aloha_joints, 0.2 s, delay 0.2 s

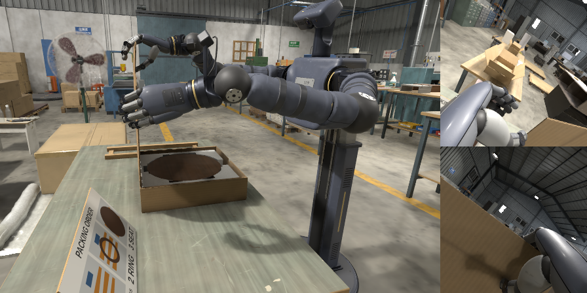R joints 91 11 -69 72 13 -67 64, 772 -18 419, 72 -2 -70, 70 -2 72, 34, tips 15 18 125, 21 67 126, 4 66 126, -12 67 122, -27 78 109. L joints 77 49 -61 61 104 -34 46, 775 322 330, 42 -84 -34, -90 -45 0, 39, tips 15 -20 124, 21 -73 125, 4 -74 125, -13 -74 122, -28 -76 110. Torso joints 680. Base. Camera 804 960 428, -32 -90 -30, -94 33 3
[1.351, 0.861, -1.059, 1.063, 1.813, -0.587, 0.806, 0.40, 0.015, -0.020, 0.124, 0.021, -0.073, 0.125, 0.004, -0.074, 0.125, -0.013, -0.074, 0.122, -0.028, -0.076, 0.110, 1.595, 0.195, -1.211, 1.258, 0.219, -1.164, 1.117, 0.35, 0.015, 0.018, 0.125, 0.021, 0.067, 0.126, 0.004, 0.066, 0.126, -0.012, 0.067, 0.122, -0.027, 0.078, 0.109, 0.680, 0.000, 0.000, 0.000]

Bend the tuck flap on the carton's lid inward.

[1.349, 0.855, -1.057, 1.055, 1.816, -0.587, 0.799, 0.40, 0.015, -0.020, 0.124, 0.021, -0.072, 0.125, 0.004, -0.074, 0.125, -0.013, -0.074, 0.122, -0.028, -0.076, 0.110, 1.495, 0.254, -1.299, 1.399, -0.180, -1.133, 1.383, 0.12, 0.016, 0.037, 0.120, 0.021, 0.062, 0.124, 0.004, 0.063, 0.124, -0.012, 0.063, 0.122, -0.027, 0.078, 0.109, 0.681, 0.000, 0.000, 0.000]
